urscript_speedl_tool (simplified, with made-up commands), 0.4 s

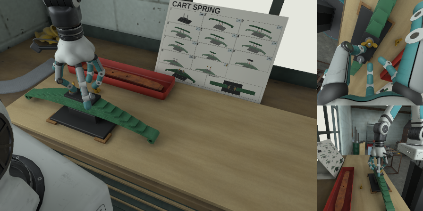R -212 408 552, 0 100 0, 79 0 62, 44, tips 0 -29 146, 113 -36 129, 18 24 146, -18 25 146, -112 -36 129. Base. Camera 546, 1 66 75, 100 -2 0

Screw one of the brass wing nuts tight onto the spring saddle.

speedl(in_tool([0.045, -0.030, 0.005, 0.00, 0.01, 0.00]), a=5)
rq_move(183)
set_thumb([0.000, 0.000, 0.000])
set_index([0.000, 0.000, 0.000])
set_middle([0.000, 0.000, 0.000])
set_ring([0.000, 0.000, 0.000])
set_little([0.000, 0.000, 0.000])
set_base([0.000, 0.000, 0.000])
